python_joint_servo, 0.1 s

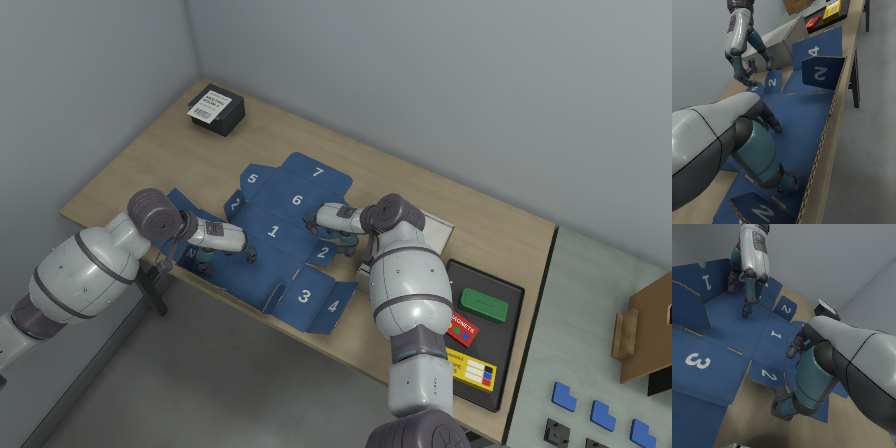R joints 68 21 -60 56 96 -62 -67, 807 -30 50, 1 13 -99, 12 98 14, 35, tips 23 19 139, 23 96 140, 9 54 93. L joints 28 22 -16 100 43 -74 -26, 651 152 22, 1 0 -100, -69 73 -1, 56, tips 22 -5 153, 21 -108 154, 8 -54 91. Torso joints 543. Base. Camera 284 -232 987, 52 18 -84, 45 -89 8
right.servo_j([1.192, 0.368, -1.042, 0.981, 1.668, -1.085, -1.166])
right.gripper.move(0.035)
right.move_thumb(0.023, 0.019, 0.139)
right.move_index(0.023, 0.096, 0.140)
right.move_middle(0.009, 0.054, 0.093)
left.servo_j([0.492, 0.391, -0.286, 1.747, 0.752, -1.295, -0.460])
left.gripper.move(0.056)
left.move_thumb(0.022, -0.005, 0.153)
left.move_index(0.021, -0.108, 0.154)
left.move_middle(0.008, -0.054, 0.091)
torso.move(0.543)
base.move(0.000, 0.000, 0.000)

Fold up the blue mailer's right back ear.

right.servo_j([1.225, 0.339, -1.062, 0.994, 1.661, -1.081, -1.109])
right.gripper.move(0.032)
right.move_thumb(0.023, 0.023, 0.137)
right.move_index(0.024, 0.096, 0.140)
right.move_middle(0.008, 0.054, 0.093)
left.servo_j([0.478, 0.388, -0.282, 1.725, 0.760, -1.257, -0.487])
left.gripper.move(0.052)
left.move_thumb(0.022, -0.009, 0.154)
left.move_index(0.021, -0.107, 0.155)
torso.move(0.542)
